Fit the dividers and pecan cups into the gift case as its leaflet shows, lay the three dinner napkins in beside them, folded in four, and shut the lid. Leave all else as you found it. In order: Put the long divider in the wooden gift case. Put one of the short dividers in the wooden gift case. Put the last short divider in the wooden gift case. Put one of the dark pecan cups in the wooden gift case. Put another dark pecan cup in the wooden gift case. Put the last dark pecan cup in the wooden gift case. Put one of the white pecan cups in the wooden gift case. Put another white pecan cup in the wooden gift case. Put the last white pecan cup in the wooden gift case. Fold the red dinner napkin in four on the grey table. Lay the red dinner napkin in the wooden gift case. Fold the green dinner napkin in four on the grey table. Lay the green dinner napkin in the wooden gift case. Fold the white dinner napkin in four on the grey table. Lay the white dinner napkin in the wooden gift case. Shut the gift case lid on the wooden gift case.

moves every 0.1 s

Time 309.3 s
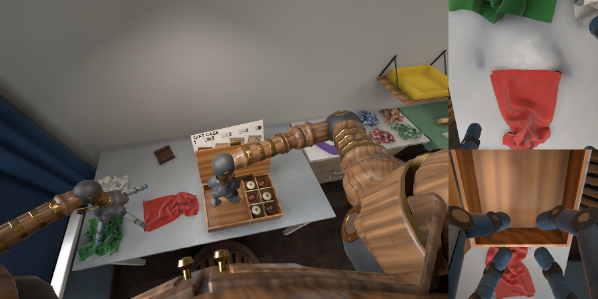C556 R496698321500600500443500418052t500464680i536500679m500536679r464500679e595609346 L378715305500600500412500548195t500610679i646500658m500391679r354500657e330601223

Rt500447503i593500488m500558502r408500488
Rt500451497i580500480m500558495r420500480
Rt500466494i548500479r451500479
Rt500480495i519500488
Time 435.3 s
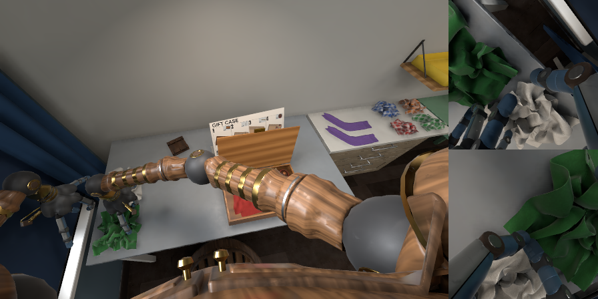C556 R380722314500600500402500482000t500498677i616500677m500513676r384500677e479620314 L337699305500600500402500482031t500526679i646500658m500475679r355500658e338610202

R516492499
R518493499t500500503i530500480m500500503r470500481
R519494500
R519495500m500498502r478500484
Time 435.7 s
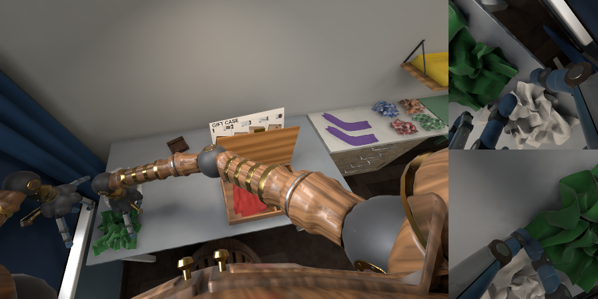C556 R388719314499600500402499482000t500497681i641500661m500514679r358500661e488623321 L337699305500600500402500482031t500526679i646500658m500475679r355500658e338610202

R519495499t500502499m500494500
R517496499t500501499i503500498m500493499e513501510
R510498499t500498498
R503499500t500500497i500500501m500496497r497500497
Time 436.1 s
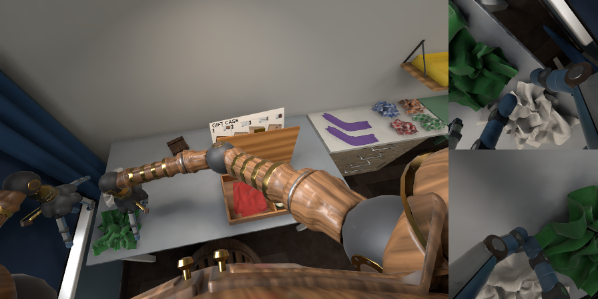C556 R394718314499600500402499482000t500494681i646500657m500510680r358500661e495624326 L337699305500600500402500482031t500526679i646500658m500475679r355500658e338610202

Rt500501497i498500502
R501499499500500500500t500503497i497500503m500497497r497500497 L501499499
Rt500504497i495500504m500495497r499500499
Rt500503498i496500504m500497498r499500499
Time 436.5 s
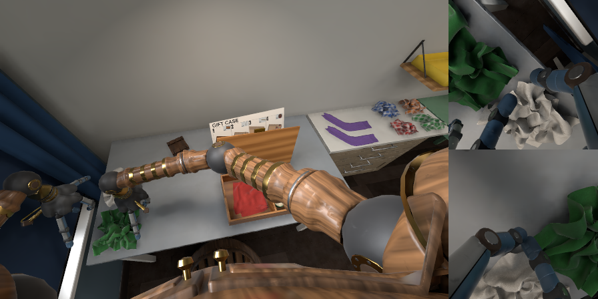C556 R394718315500600500402500482000t500493679i642500661m500509678r360500663e495624326 L337699306500600500402500482031t500526679i646500658m500475679r355500658e338610202

R500499499t500491501i499500501m500507501r497500497
Rt500479501i503500497m500521501r495500496
Rt500472500i504500496m500527501r491500492
Rr492500493
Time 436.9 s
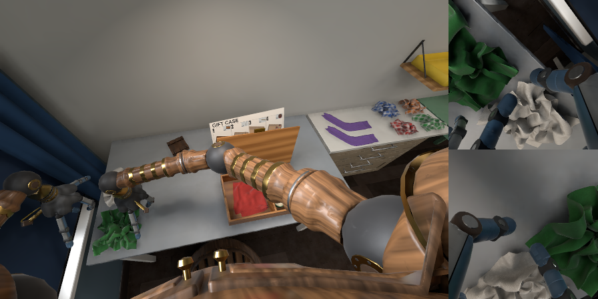C556 R394718315500600500402500482041t500469679i641500662m500530679r356500660e495624326 L337699306500600500402500482031t500526679i646500658m500475679r355500658e338610202

Rt500489499i503500497r496500496
Ri503500497
Ri503500497
R500498498i503500497
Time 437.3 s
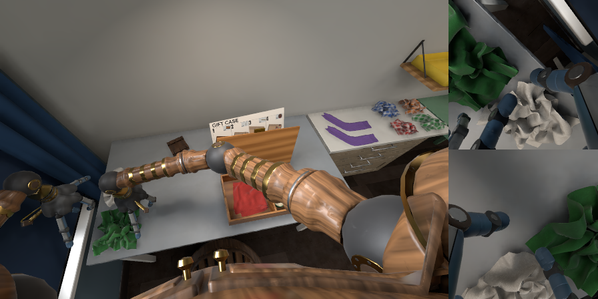C556 R394718315500600500402500482055t500463679i640500663m500537679r354500657e495624326 L337699306500600500402500482031t500526679i646500658m500475679r355500658e338610202

R499497498i503500497
R498497498i503500497
R498496498
R498495498
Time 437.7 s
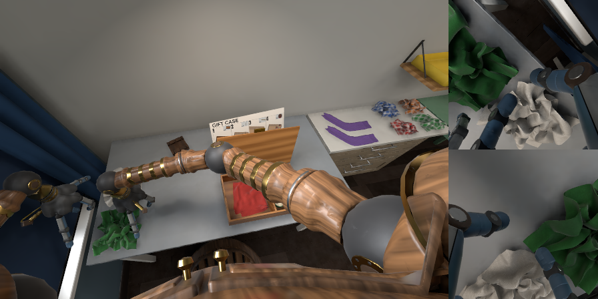C556 R392716314500600500402500482055t500463679i637500665m500537679r354500657e494624326 L337699306500600500402500482031t500526679i646500658m500475679r355500658e338610202

R497495498
R496495497
R496494497
R497494498
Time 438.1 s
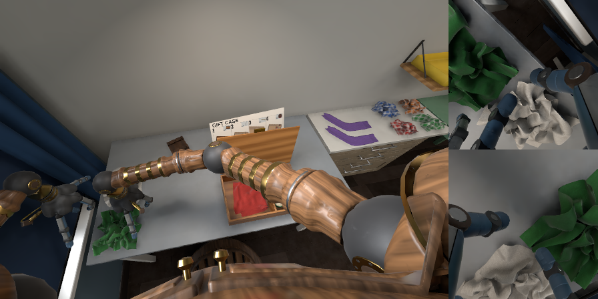C556 R391714313500600500402500483055t500463679i637500665m500537679r354500657e492623325 L337699306500600500402500482031t500526679i646500658m500475679r355500658e338610202

R497495498
R496495497
R497495497
R497495498
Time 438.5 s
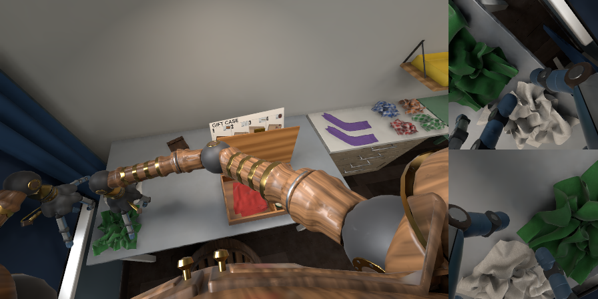C556 R389713313500600500402500482055t500463679i637500665m500537679r354500657e491622325 L337699306500600500402500482031t500526679i646500658m500475679r355500658e338610202

R498496498
R499497498
hold
R500498499
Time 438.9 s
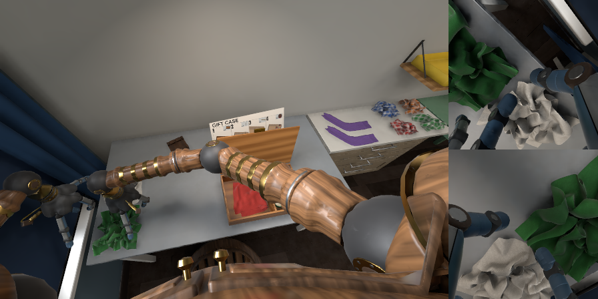C556 R388712312500600500402500482055t500463679i637500665m500537679r354500657e490621325 L337699306500600500402500482031t500526679i646500658m500475679r355500658e338610202

hold
hold
hold
R499500499t500504500i509500492m500495500
R498501499t500505500
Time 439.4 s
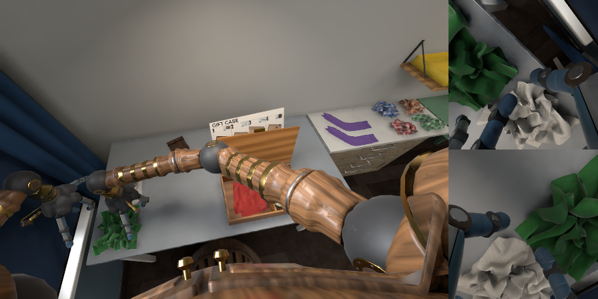C556 R388712312500600500402500482050t500465679i639500664m500535679r354500657e490621325 L337699306500600500402500482031t500526679i646500658m500475679r355500658e338610202

R495502500t500505500m500495500
R493503501t500502500m500499500
R491503501t500503499i504500496m500494498r502500502
R490504502500500501500t500502500i505500496m500498500r500500501
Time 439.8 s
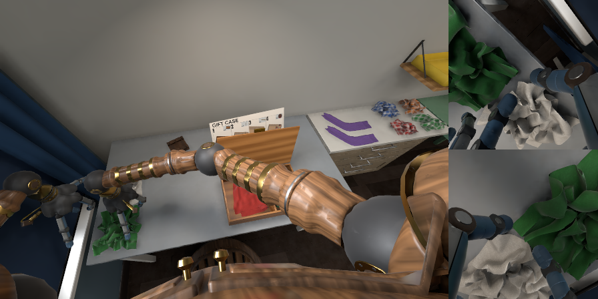C556 R384713313500600500402500482041t500469678i641500662m500530678r355500658e486620322 L337699306500600500402500482031t500526679i646500658m500475679r355500658e338610202

R490505501t500503499i504500496m500495498r501500501
R490505502t500507497i501500499m500490496r505500504
R490505501t500501500i504500497m500498500r500500499
R491506502501500502500t500503499i503500498m500496498r499500499
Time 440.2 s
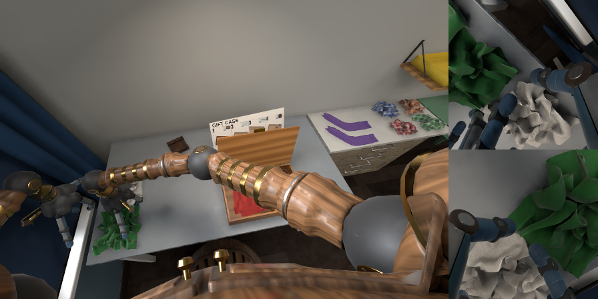C556 R379716314499600499402499482031t500473677i642500661m500524677r361500663e481619318 L337699306500600500402500482031t500526679i646500658m500475679r355500658e338610202

R493507500t500496502i505500496m500506503r491500492
R495509500
R496511499500500500500i502500498r495500496
R498511499r497500497
